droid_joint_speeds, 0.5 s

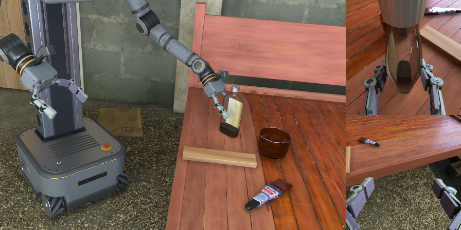R joints 3 21 103 44 -50 154, 612 -229 285, 77 35 -53, 42 -91 1, 106. L joints 5 26 63 55 -18 -32, 598 427 98, 82 3 -58, 3 -100 0, 54. Torso joints 553. Camera 1392 -544 686, -68 58 -45, 62 78 6

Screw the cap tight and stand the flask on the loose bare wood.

[0.00, 0.00, 0.00, 0.00, 0.00, 0.00, 0.00, 0.01, 0.00, -0.02, 0.02, 0.00, -0.03, 0.87, 0.000]
